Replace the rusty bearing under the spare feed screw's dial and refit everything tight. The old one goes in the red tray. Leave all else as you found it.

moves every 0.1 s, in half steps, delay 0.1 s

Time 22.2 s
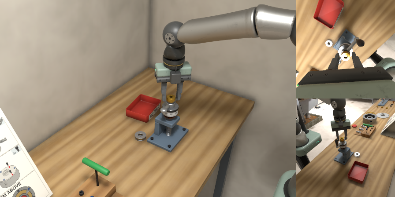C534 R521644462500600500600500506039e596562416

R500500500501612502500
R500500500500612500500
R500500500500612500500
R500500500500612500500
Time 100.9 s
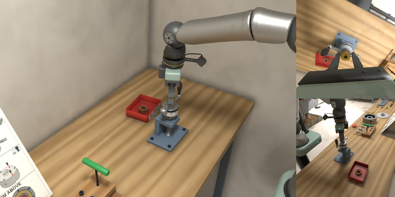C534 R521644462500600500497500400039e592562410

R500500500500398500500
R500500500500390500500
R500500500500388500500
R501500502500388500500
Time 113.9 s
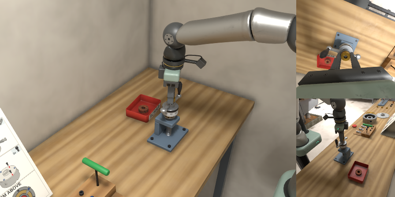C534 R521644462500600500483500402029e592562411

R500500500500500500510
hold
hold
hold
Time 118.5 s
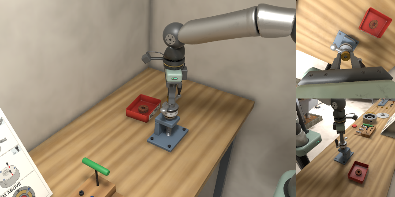C534 R521645462500600500507500600029e598562420

R500498500501586502500
R500498500500588500500
R500498500500588500500
R500498500500586500500
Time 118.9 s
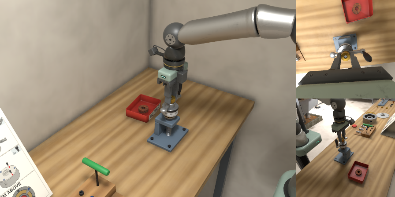C534 R521645462500600500566500575029e597562418

R500498500500586500500
R500498500500588500500
R500498500500588500500
R500498500500588500500
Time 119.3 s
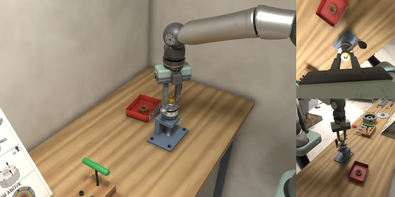C534 R521645462500600500598500519029e596562416

R500498500500588500500
R500498500500588500500
R500498500500590500500
R500500500500470500500
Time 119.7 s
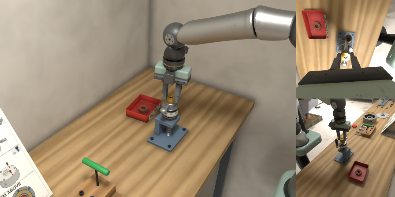C534 R521644462500600500589500455030e595562415

hold
hold
hold
hold
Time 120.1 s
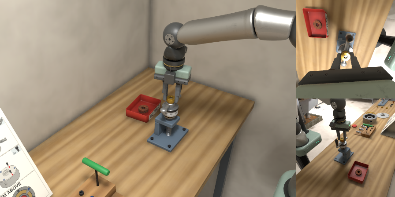C534 R521644462500600500594500467029e595562415

R500500500500514500500
R500500500500528500500
R500500500500544500500
R500500500500554500500
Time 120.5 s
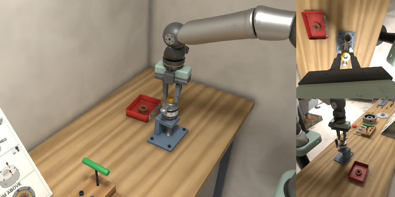C534 R521644462500600500591500458029e595562415

R500500500500560500500
R500500500500560500500
R500500500500550500500
R500500500500538500500
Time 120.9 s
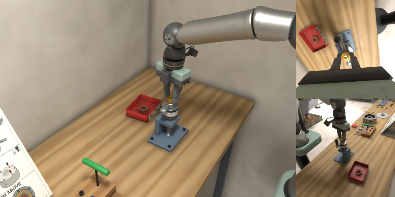C534 R521644462500600500566500425029e594562414

R500500500500522500500
hold
hold
R500500500500502500521
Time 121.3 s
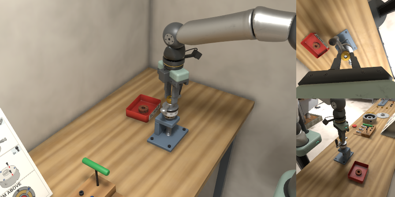C534 R521644462500600500552500415029e594562413

hold
hold
hold
hold
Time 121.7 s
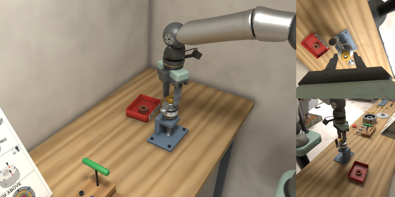C534 R521644462500600500552500414050e594562413

hold
R500478500
R500454500
R502438499
R500434500
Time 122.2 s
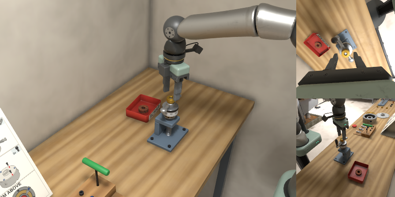C534 R521638462500600500552500414050e595562413

R500442500
R500458500
R500478500
hold
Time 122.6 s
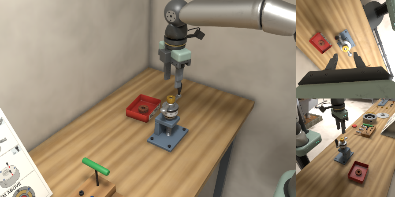C534 R521627462500600500552500414050e597561412

R500500500
hold
hold
hold
